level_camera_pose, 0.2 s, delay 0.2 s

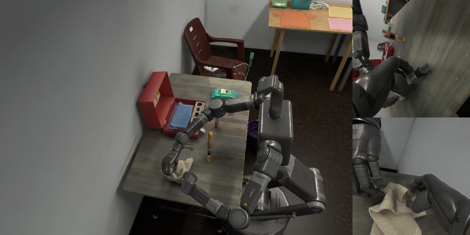R -85 1496 1017, -3 92 -38, -69 -29 -66, 22, tips 16 33 121, 21 68 124, 4 72 124, -13 71 122, -27 74 110. L 6 1507 941, -38 89 26, -56 0 -83, 27, tips 12 -26 124, 23 -66 125, 4 -69 126, -13 -66 121, -27 -64 109. Base. Camera 2257, -3 71 71, 100 4 0
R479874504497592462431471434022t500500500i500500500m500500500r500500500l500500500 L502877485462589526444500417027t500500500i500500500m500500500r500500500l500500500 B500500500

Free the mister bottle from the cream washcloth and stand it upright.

R479867505498594467427476435043t499485503i500508501m500503501r500504500l500504500 L502877485462589526444500417012t503458481i497524490m500515495r501504500l500499500
